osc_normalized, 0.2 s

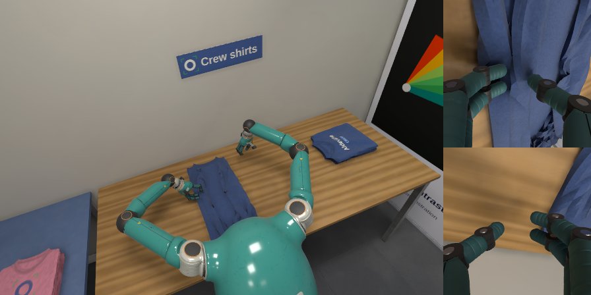R 677 -236 133, 25 8 -97, -30 95 1, 30, tips 0 -24 145, 12 24 147, -12 23 146. L 543 115 46, 0 -58 -82, -1 -82 58, 24, tips 0 21 145, 12 -20 146, -12 -20 147. Base. Camera -365 168 1185, 72 -18 -67, -34 -93 -11

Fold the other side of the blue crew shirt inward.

[0.000, 0.000, 0.000, 0.000, 0.000, 0.000, 0.52, 0.000, 0.000, 0.000, 0.000, 0.000, 0.000, 0.000, 0.000, 0.000, -0.003, -0.013, -0.009, 0.000, 0.000, 0.000, 0.76, 0.000, -0.028, 0.000, 0.000, 0.027, 0.000, 0.000, 0.026, 0.000, 0.000, 0.000, 0.000]
